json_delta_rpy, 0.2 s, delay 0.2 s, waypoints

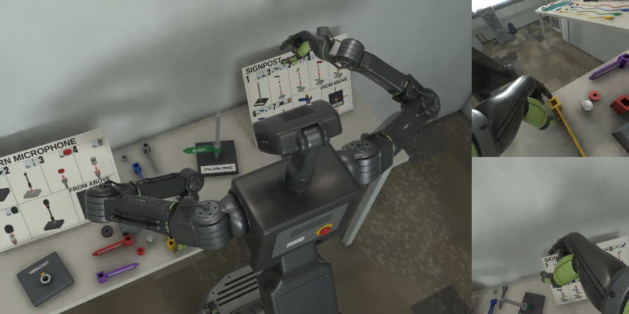R 461 -220 428, 33 70 -64, 91 -42 0, 27, tips 15 18 124, 15 76 126, 6 44 74, -10 40 66, -21 39 59. L 207 264 26, 6 37 -93, 99 -15 0, 22, tips 14 -21 124, 15 -72 125, 6 -43 74, -10 -40 66, -22 -39 60. Base. Camera -487 474 1590, 48 -28 -83, -44 -90 5

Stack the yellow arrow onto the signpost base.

{"right": {"position": {"x": 0.2, "y": 0.1, "z": 0.3}, "thumb": {"thumb_x": 0.4, "thumb_y": -0.3, "thumb_z": -0.1}, "index": {"index_x": 0.0, "index_y": 0.5, "index_z": -0.1}, "middle": {"middle_x": -0.3, "middle_y": 0.1, "middle_z": -0.4}, "ring": {"ring_x": -0.1, "ring_y": 0.7, "ring_z": -0.8}, "little": {"little_x": 0.2, "little_y": 0.0, "little_z": 0.0}}, "left": {"position": {"x": 0.5, "y": -1.0, "z": 0.9}, "rotation": {"roll": 0.2, "pitch": 0.1, "yaw": -0.2}, "grip": 0.13, "thumb": {"thumb_x": 0.8, "thumb_y": -7.0, "thumb_z": 0.0}, "index": {"index_x": 0.1, "index_y": 5.6, "index_z": 0.1}, "middle": {"middle_x": -0.2, "middle_y": 0.0, "middle_z": -0.9}, "ring": {"ring_x": 0.0, "ring_y": 0.0, "ring_z": -0.8}, "little": {"little_x": 0.2, "little_y": 0.1, "little_z": -0.9}}, "base": {"forward": 0.2, "left": -0.1, "turn_left": 0.0}}
